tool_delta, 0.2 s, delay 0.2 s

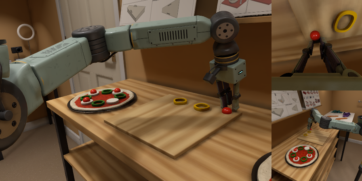R 277 262 647, 21 96 21, -48 -8 87, 20. Base. Camera 300, -2 29 96, 100 8 0

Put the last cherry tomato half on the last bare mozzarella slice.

R532495493504511501500 B500500500
